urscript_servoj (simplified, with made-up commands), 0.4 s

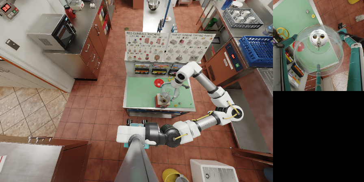R joints 108 71 -90 116 -78 103 103, 385 -293 1250, 1 -1 -100, -55 84 -1, 162, tips 0 -88 200, 76 44 200, -75 43 200. Torso joints 524. Base. Camera 34 -8 2026, 40 3 -92, 6 -100 -1
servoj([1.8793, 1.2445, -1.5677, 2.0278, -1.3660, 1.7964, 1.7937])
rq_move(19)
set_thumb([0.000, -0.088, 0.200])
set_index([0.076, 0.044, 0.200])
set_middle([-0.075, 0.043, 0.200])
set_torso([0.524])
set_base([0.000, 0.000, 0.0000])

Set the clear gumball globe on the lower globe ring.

servoj([1.7537, 1.2856, -1.6803, 2.0891, -1.5101, 1.6063, 1.7907])
rq_move(40)
set_thumb([0.001, -0.069, 0.204])
set_index([0.052, 0.028, 0.204])
set_middle([-0.052, 0.030, 0.204])
set_base([0.000, 0.000, -0.0001])
